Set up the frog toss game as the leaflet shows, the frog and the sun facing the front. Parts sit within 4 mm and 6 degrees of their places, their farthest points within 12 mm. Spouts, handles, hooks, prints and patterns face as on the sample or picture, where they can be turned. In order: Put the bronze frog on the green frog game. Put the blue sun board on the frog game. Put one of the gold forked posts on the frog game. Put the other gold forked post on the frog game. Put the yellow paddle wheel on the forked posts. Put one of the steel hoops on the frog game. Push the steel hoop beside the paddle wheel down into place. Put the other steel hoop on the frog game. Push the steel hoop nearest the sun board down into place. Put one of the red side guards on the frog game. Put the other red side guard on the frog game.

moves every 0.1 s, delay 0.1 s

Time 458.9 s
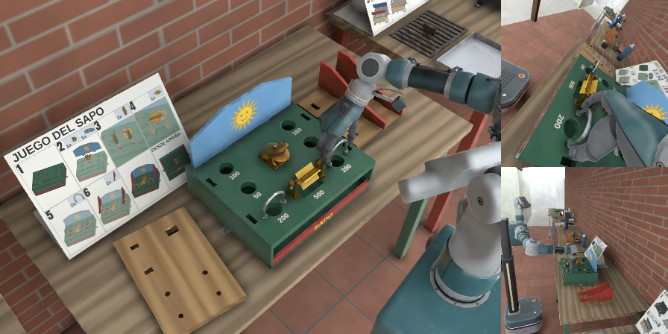C550 R553750476502600500419502442068t514504624i524592625m507583625r490542557l478541551e634686446

R501491499i500497500r500499504l501499504
R501483499r500497504l501499506
R502475500i499498500r500499503
R506474505
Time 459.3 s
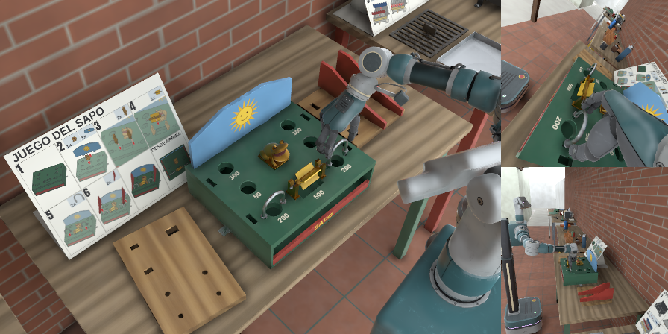C550 R554743476502600500419502442068t515505624i524589625m507588625r490539563l479539558e635685445

R513479510i500499500r500501503
R516487513r500500502l500500501
R516495513r500500502
R511500508
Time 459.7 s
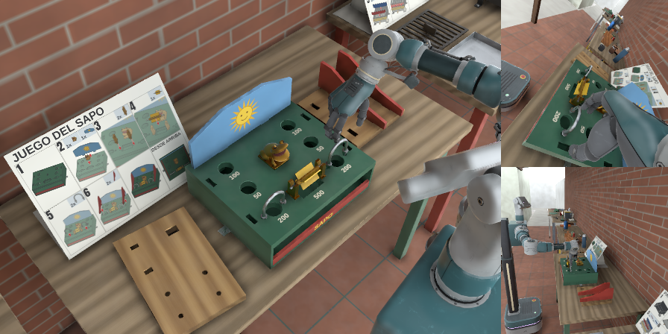C550 R560737482502600500419501442068t515505624i524588625m507588625r490540565l478539559e636684445

R504500502
hold
hold
hold
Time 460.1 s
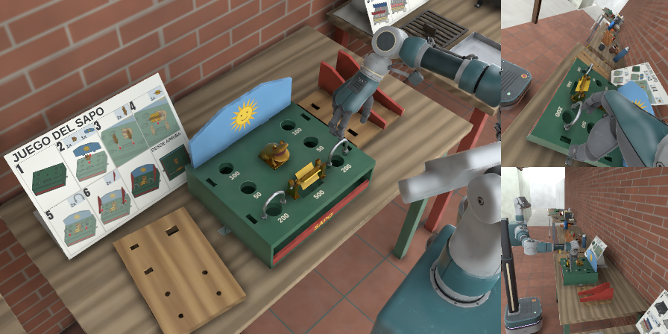C550 R561738483502600500419502442068t515505624i524588625m507588625r490540566l478539559e636684445

R500501499
R499503498
R499504498
R499504498
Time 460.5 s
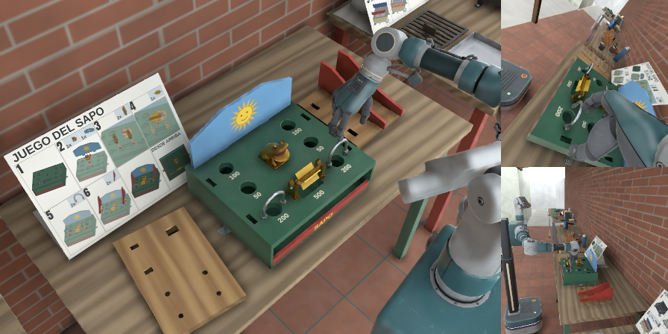C550 R561739483502600500419502442068t515505624i524588625m507588625r490540566l478539559e636685445

R500504499
R500505499
R500506499
R501506499
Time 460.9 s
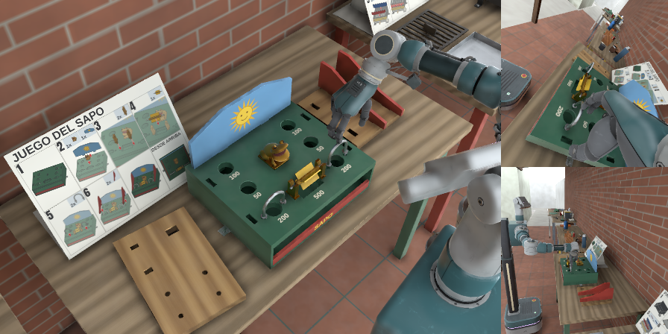C550 R560740483502600500419501442069t515505624i524590625m507588625r490540566l478539559e635685445

R501507499
R501507499i499497501
R501507499
R501507499i499496501
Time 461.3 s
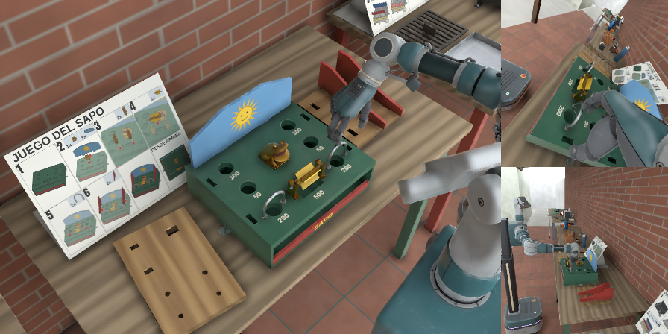C550 R560742483501600499419501442069t515505624i523590625m507588625r490540566l478539559e635685445

R501508499
R501510499i500496500
R500499499500500499500
R500499500501500498500
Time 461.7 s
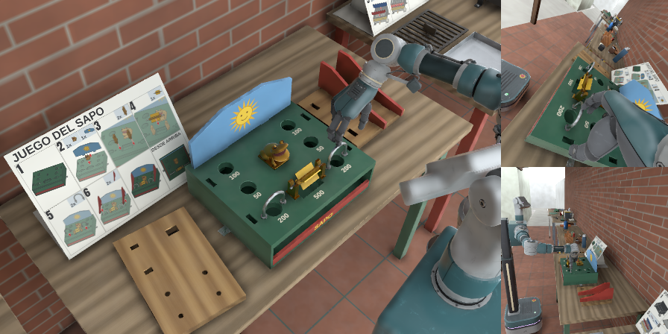C550 R561742482500600498419499442068t515505624i523588625m507588625r490540566l478539559e635686445

hold
Ri500499500
Ri499500500
Ri500501500
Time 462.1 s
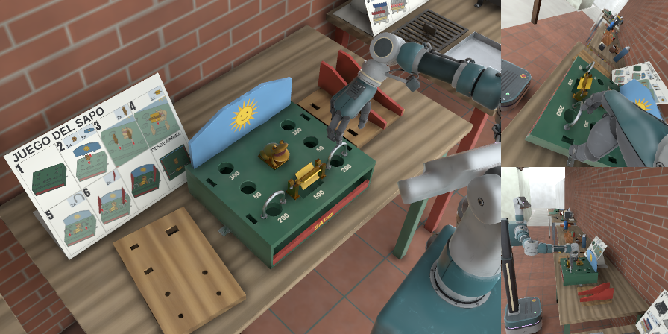C550 R560742483501600499419500442067t515505624i523587625m507588625r490540566l478539559e635686445

R501498499501500499500t500504500i500496500m500496501
R501492499t500509500i500490500m500491501
R500483499t500512500i500488500m500488500
R498475502501499500500t500510500i500495500m500495500
R496474507501497500500t500503500i500496500m500495500
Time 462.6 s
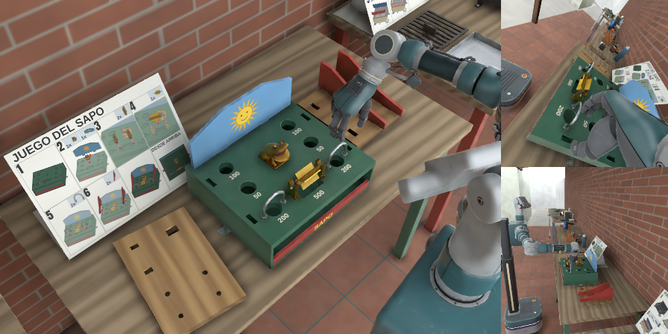C550 R561738483502600500419501442047t515515625i524577625m507577625r490540566l478539559e635685445

R493485511500496500500t500503500
R493496511500497500500t500504499i500497499m500497499
R496500506t500499500i500499500m500499500
Rt499500500
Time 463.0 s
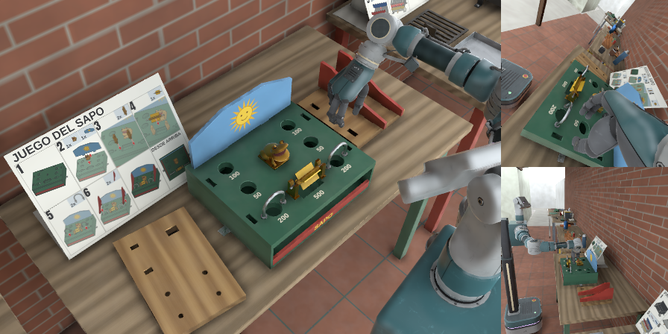C550 R558733488502600500421501438039t515520624i523574625m506574625r490540566l478539559e629685448

Rt500499500
Rt500501500
hold
B501496500
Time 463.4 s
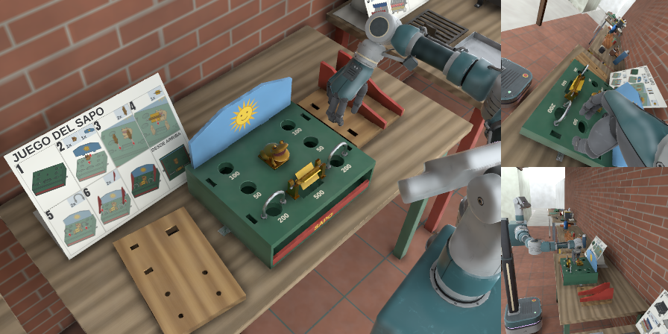C550 R558732488502600500421502438040t515519624i523574625m506574626r490540566l478539559e629685448

B504490500
B506483500
B508477500
B510471500
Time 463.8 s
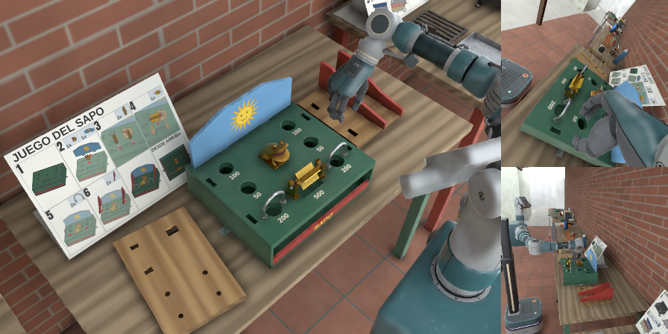C550 R560732493502600500421502438040t515519624i523574625m506574626r490540566l478539559e632685454

B511467500
B513463500
B514459500
B515456500
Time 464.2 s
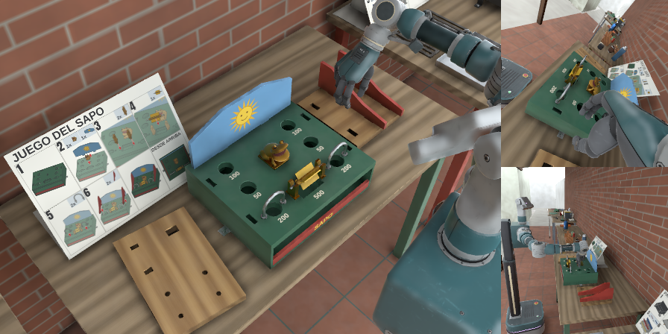C550 R566732508502600500421502438040t515519624i523574625m506574626r490540566l478539559e638685470

B515455500
B516454500
B516454501
B516454501
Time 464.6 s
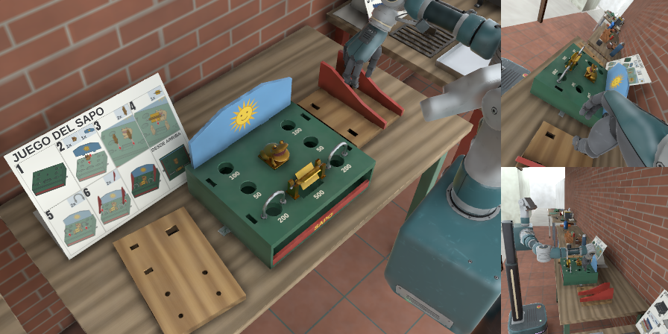C550 R574733527502600500421502438040t515519624i523574625m506574626r490540566l478539559e646685490

B515456500
B514458500
B513461500
B512465500
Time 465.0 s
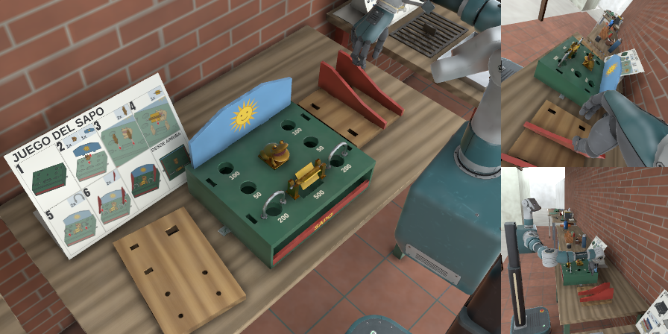C550 R581733546502600500422502438040t515519624i523574625m506574626r490540566l478539559e654685508

B510470500
B508476500
B507481500
B505487500
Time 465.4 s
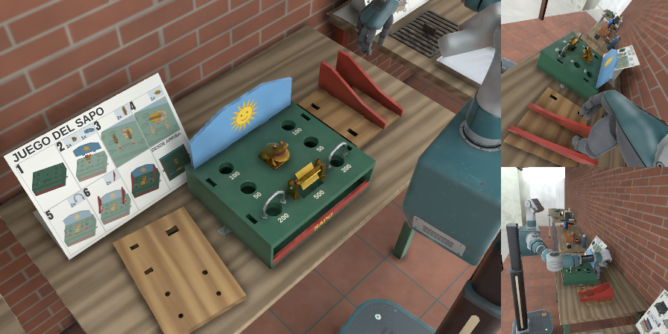C550 R586733558502600500422502438040t515519624i523574625m506574626r490540566l478539559e658685519

B502493500
hold
hold
hold
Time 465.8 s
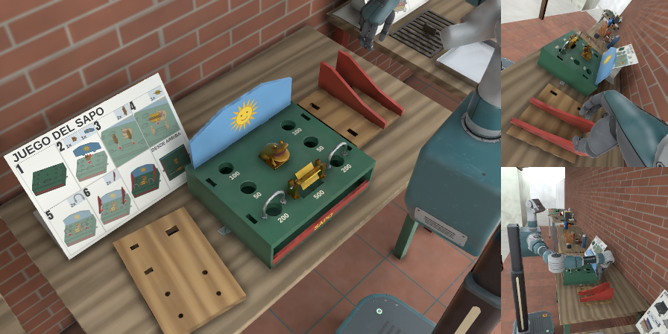C550 R587732560502600500422502438040t515519624i523574625m506574626r490540566l478539559e659685520

hold
hold
R499505503500499500500
R497511506500498500500
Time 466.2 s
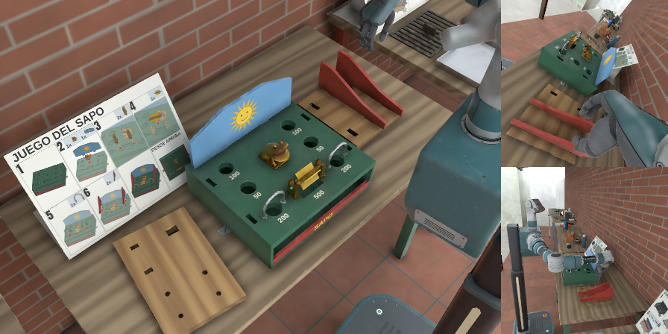C550 R587733561502600500422502438040t515519624i523574625m506574626r490540566l478539559e658685521

R495522509500497501500
R494531510500497501500
R496536507
R498535503501499500500
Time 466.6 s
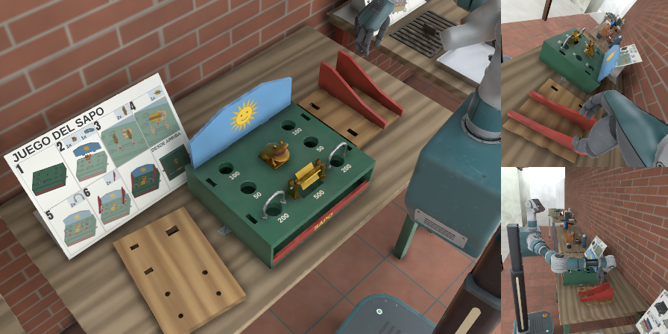C550 R585744565501600500424501435040t515519624i523574625m506574626r490540566l478539559e652689523

R500528500
R500518499
R500509498500500500500
hold
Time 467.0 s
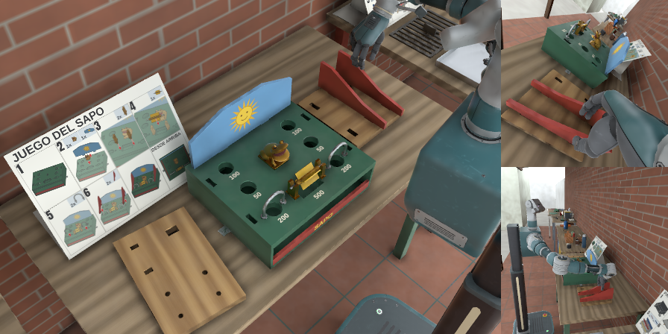C550 R585755566501600500425501434040t515519624i523574625m506574626r490540566l478539559e650692523

hold
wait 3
R500498498
hold
hold
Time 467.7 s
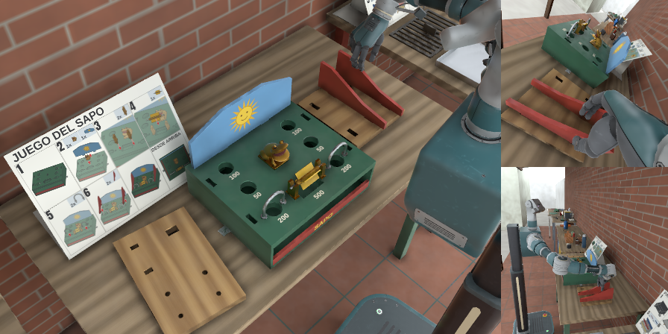C550 R585755566501600500425501434040t515519624i523574625m506574626r490540566l478539559e650692523

hold
R500509499t500505500i500495500m500495500
R500519499500499500500
R500525499i500495500m500494500
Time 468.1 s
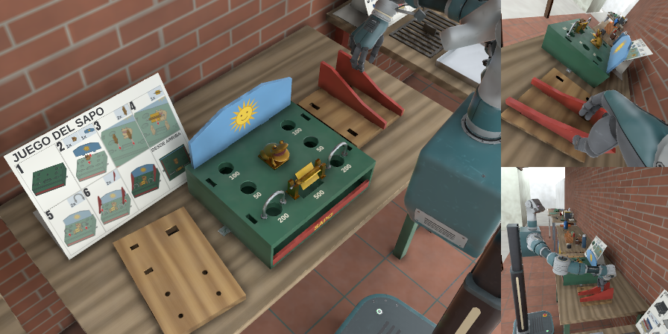C550 R585759566501600500425501434032t515523624i523570625m506570626r490540566l478539559e649694523

R500525499t500504500i500495500m500494500e492507501
R500523498501500500500t500504500i500495500m500494500
R500517499t500504500i500495500m500494500
R500509498t500504500i500495500m500494500
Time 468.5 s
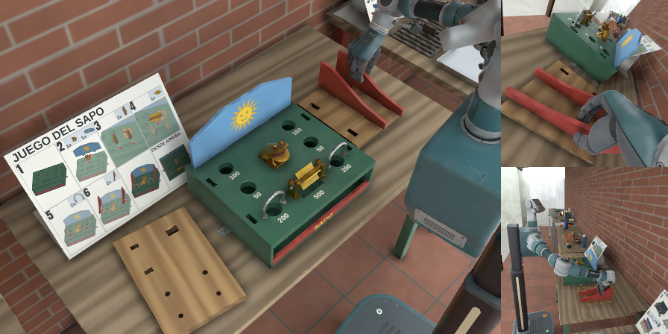C550 R585769566501600501425501434021t515527624i523564625m506563626r490540566l478539559e647697524

Rt500504500i500495500m500494500
R500499499t500504500i500495500m500494500
Rt500505500i500495500m500494500
Rt500505500i500495500m500494500
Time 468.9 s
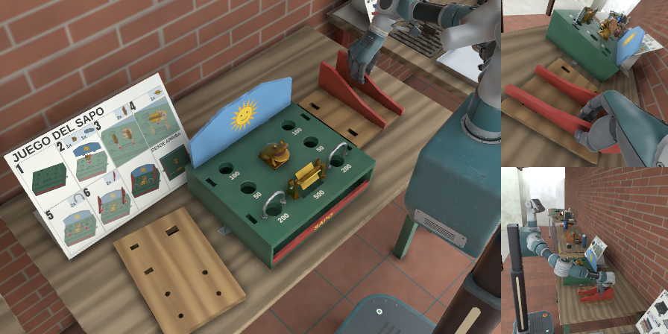C550 R585770566501600501425501434010t515532624i524558626m507556626r490540566l478539559e647697524

Rt500503500i500494500m500499499
Rt500500499i500494500
Rt501511497i499496498m499493497r500500499
Rt502521493i498493496m499489496r500500497l500500498
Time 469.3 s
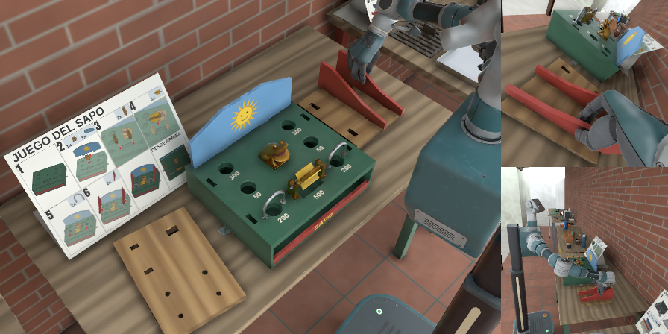C550 R585770566501600501425501434007t515532625i524554626m506554625r490540566l478539559e646697524

Rt503529489i497490494m499486494l501500497
Rt503527489i497489495m499486493r500500497
Ri497488495r500500497l501501498
Rm496486492r500500497l501500498
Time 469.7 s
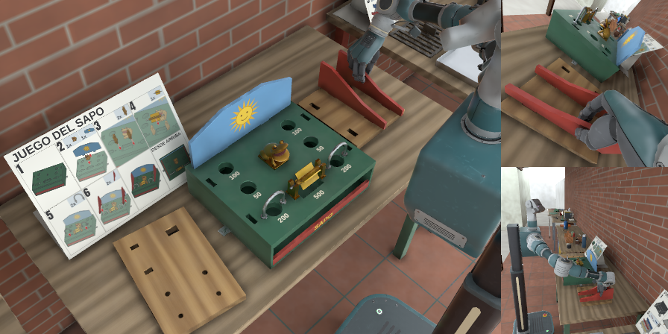C550 R585770566501600501425501434004t516534624i523554625m509553626r490540562l479540556e646697524

Rt501526489r500500497l500500498
Ri498489495l501498499
Rm496489494
hold
hold
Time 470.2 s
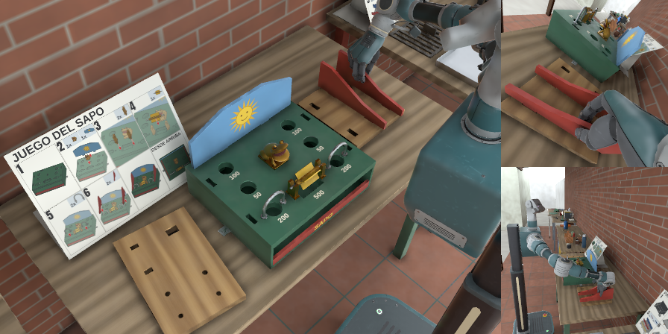C550 R585770566501600501425501434004t516535624i523554625m507554626r490540559l480538554e647697524

hold
Rm499488494
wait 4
R500492498
R500483498
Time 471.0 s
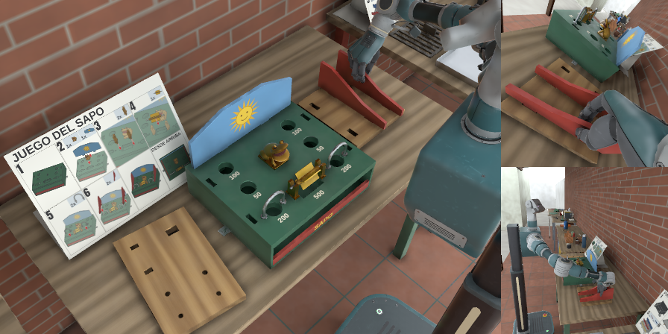C550 R585770566501600501425501434004t515535624i523554625m508554626r490540559l480538554e647697524

R500473498
R500466498
R499456496
R497450492
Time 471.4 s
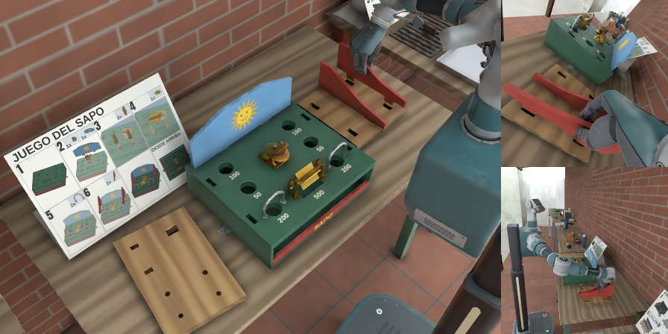C550 R585757566501600501425501434004t515535624i523554625m508554626r490540559l480538554e650692523

R492450484e508484499
R486456474
R480467464
R476479457
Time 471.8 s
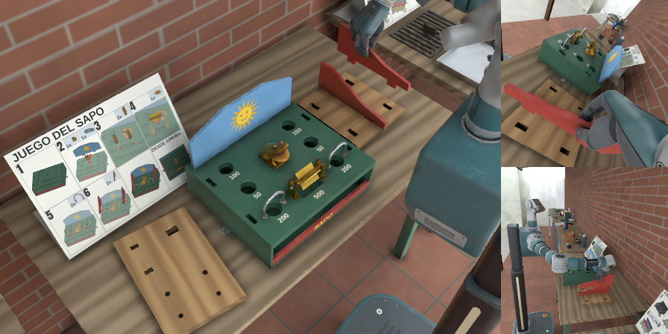C550 R580738558501600501425501434004t515535624i523554625m508554626r490540559l480538554e655687522

R474490453
R473496452
R473499452
R473499452499499501500e493499503
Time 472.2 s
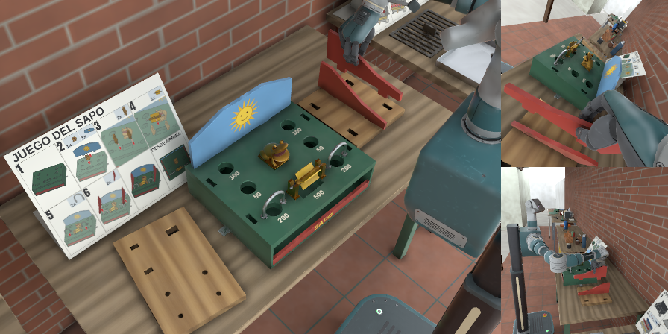C550 R568734538501600501425501434004t515535624i523554625m508554626r490540559l480538554e655687522

R473499452e489500504
R472499451e486500505
R473500451500500500500
R473500454
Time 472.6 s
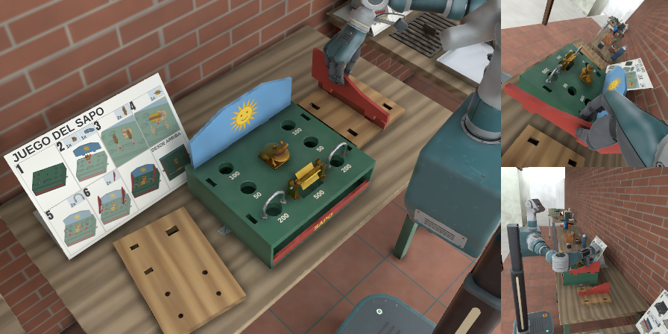C550 R556734518501600500426501433004t515535624i523554625m508554626r490540559l480538554e649687524

R475505464
R478511476
R485513490
R492511500
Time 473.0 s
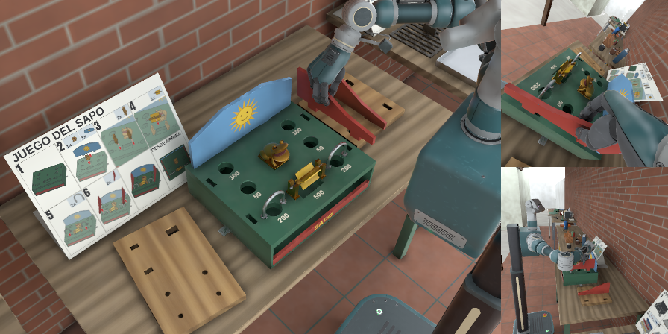C550 R545737505501600500426501433004t515535624i523554625m508554626r490540559l480538554e641689526

R497506502
hold
hold
R500501499500500502500
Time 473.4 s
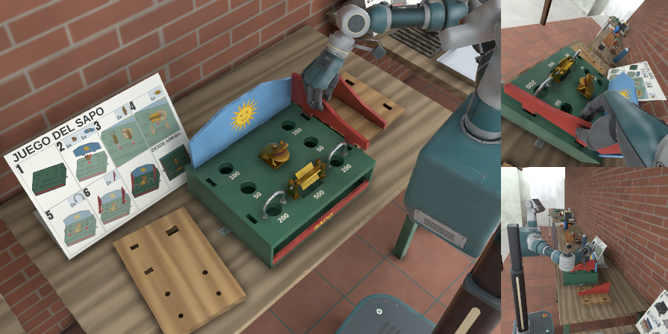C550 R544740506501600500426501433004t515535624i523554625m508554626r490540559l480538554e640690526

R499504500499500503500
R500505501499500503500
R500504501500501503500
hold
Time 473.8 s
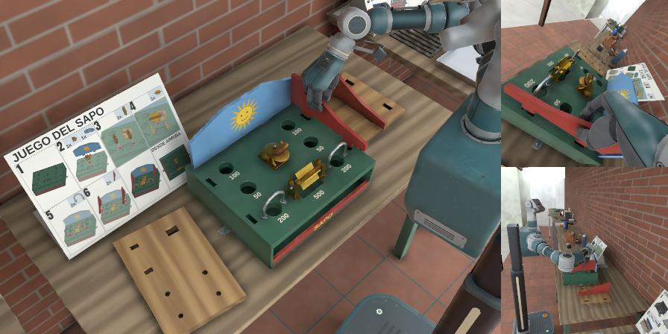C550 R544742506497600499426497433004t515535624i523554625m508554626r490540559l480538554e642691526

R500500498500500501500
hold
hold
hold
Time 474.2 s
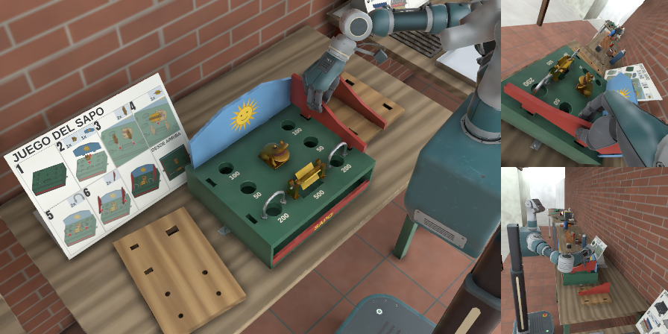C550 R544742506495600499426496433004t515535624i523554625m508554626r490540559l480538554e642691526

R500500498
R500502498
R500503498
R500504498
R500504498
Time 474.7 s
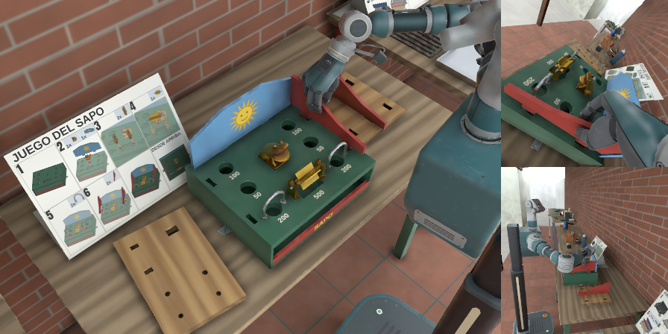C550 R544744506495600499426496433004t515535624i523554625m508554626r490540559l480538554e642692526

R500504499
R500504499
R500506499
R500507499
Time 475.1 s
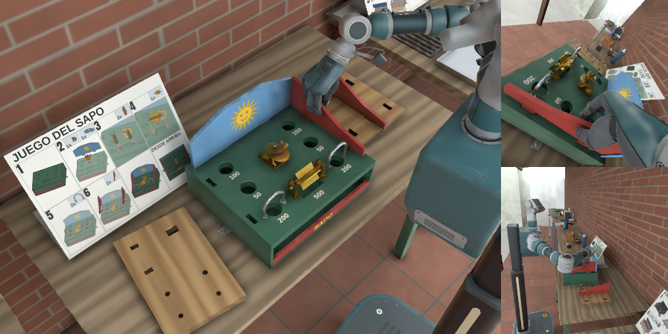C550 R543745506495600499426496433004t515535624i523554625m508554626r490540559l480538554e642692525

R500506498
R500505498
R501505498
R501505499
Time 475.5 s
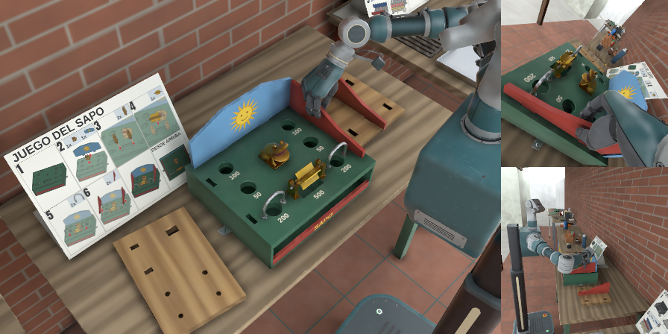C550 R543748506495600499426496433004t515535624i523554625m508554626r490540559l480538554e642693525

R500505499
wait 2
Rt501519493i499491497m498491496l500499500
Rt500507498i500497499m499497499l500499500
Rt500499500i500501500m500501500l500501500
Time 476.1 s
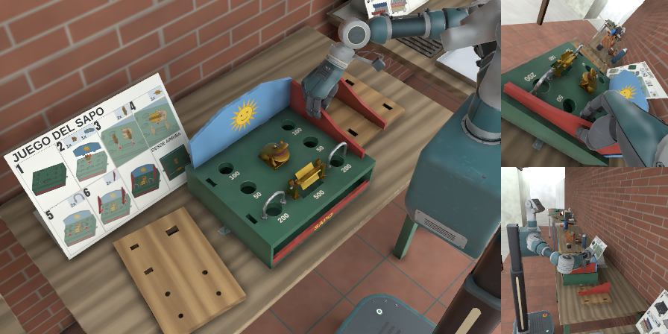C550 R543748506495600499426496433005t515535624i523554625m507554626r490540559l479538554e642693525

Rt500499500i499501500m501501500l500501500
Rt500499500i499502500m501502500
R501500498t500499500i500502500m500502500
Rt500495500i500506500m500507500r500500502l501500501
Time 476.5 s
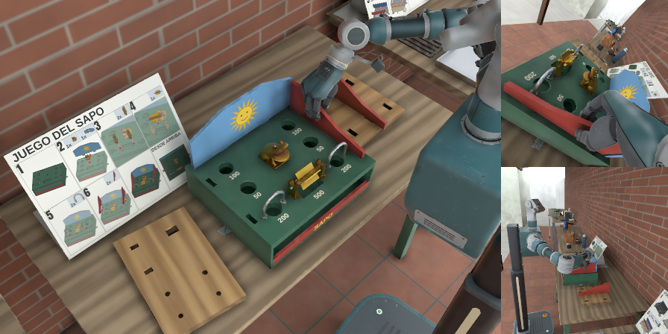C550 R543749506495600499426496433009t515532624i522557625m508556626r490540559l479538554e642694525

Rt500491500i501509500m499511499r500500503l501500502
Rt500494500m499508499r500500503
Rt500499500r500500504l500500502
R500499499t500501500i500503500m499502500r500500505l500500502
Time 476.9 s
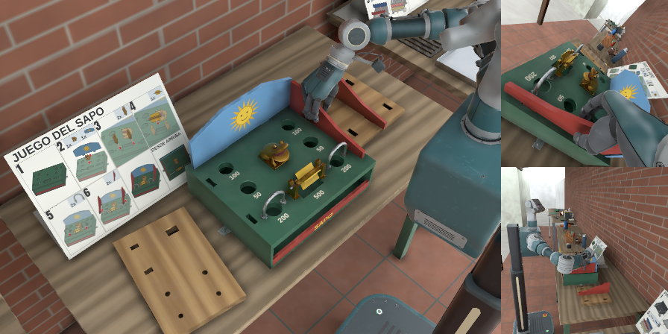C550 R544749506495600499426496433026t515525624i523565625m507566625r490540561l479538556e642694525

R500491499t500495500i500507500m500507500r499500506
R500481500t500493500i500508500m500508500r499501506l500500501e500491501
R502467502500500499500r500501502l500500501e502487501
R506459508m500502500r500500499e506487500
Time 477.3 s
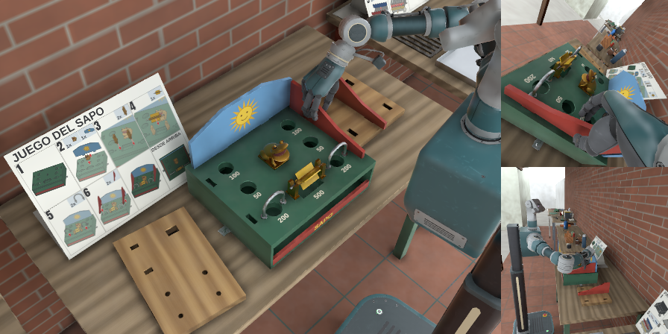C550 R544743507496600499426496433037t515521624i523573625m507574625r490540568l479538558e642690526

R513468522r500500498l500501501e511490498
R520485535500500499500e513494497
R524501542500500498500e515499496
R524510544e513502496
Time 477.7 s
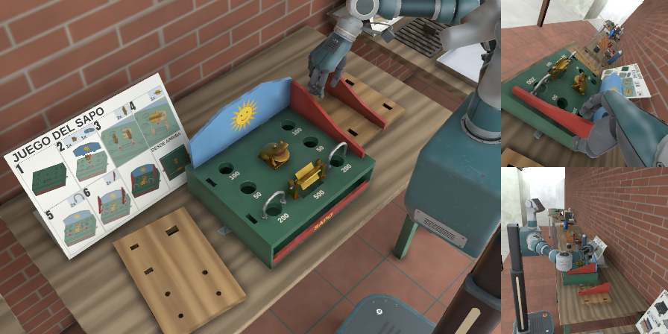C550 R550733518497600499425497434040t515519624i523574625m507575625r490540566l478539559e648687524

R524515543501500498500e509503497
R524516543e506502498
R524516542501500498500e502503499
R524517542e499504500
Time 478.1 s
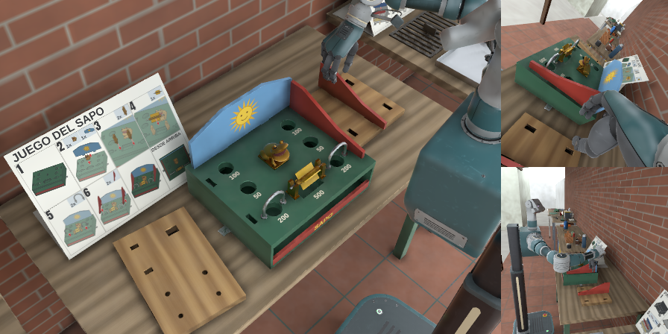C550 R561739538499600500425499434040t515519624i523574625m507575625r490540566l478539559e651688523

R520524535e496506501
R516531527501500499500e493507502
R508529515
R503522504
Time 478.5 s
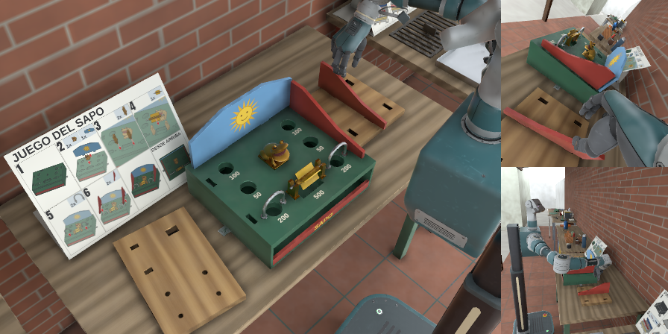C550 R570751552501600500425501434040t515519624i523574625m507575625r490540566l478539559e649691524

R501512499
hold
hold
hold
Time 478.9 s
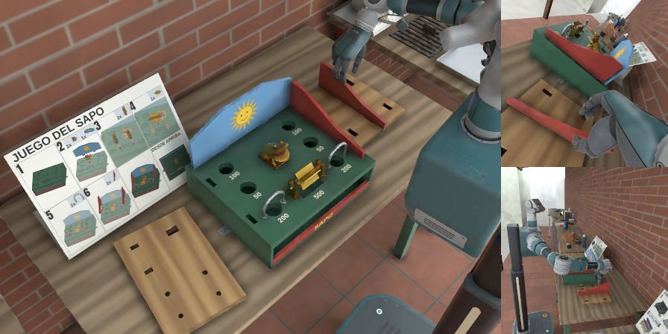C550 R570755553501600500425501434040t515519624i523574625m507575625r490540566l478539559e649692524

R499508498t500505500i500495500m500495500
R499518498
R499525498500500499500t500505500i500495500m500495500
R499526498t500504500i500495500m500494500
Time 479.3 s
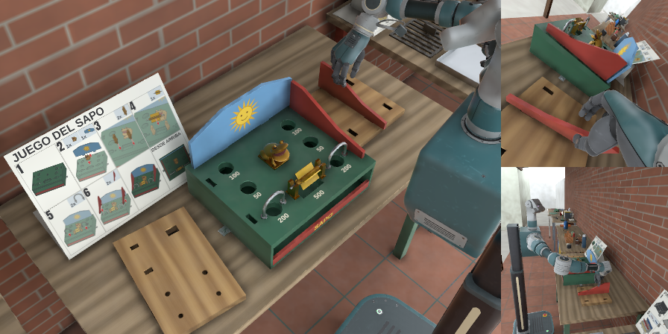C550 R570762553502600500425501434031t515524624i523569625m507570625r490540566l478539559e647695524

R500522499t500504500i500495500m500495500
R501517499t500504500i500495500m500494500
R500509499t500505500i500495500m500494500
R500502498t500505500i500495500m500494500
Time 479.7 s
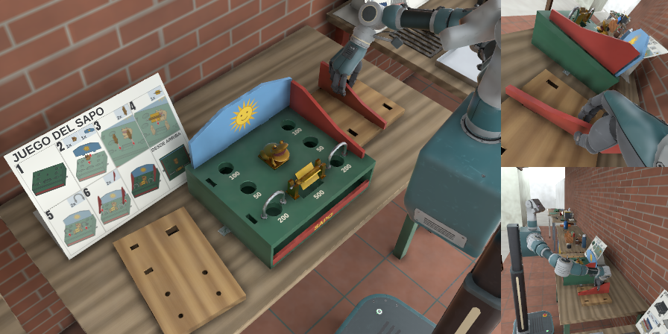C550 R570770553502600500425502433019t515529625i523563625m507562626r490540566l478539559e645698524

Rt500505500i500495500m500494500
Rt500505500i500495500m500494500
Rt500505500i500495500m500494500
Rt499500500i500495500m500494500
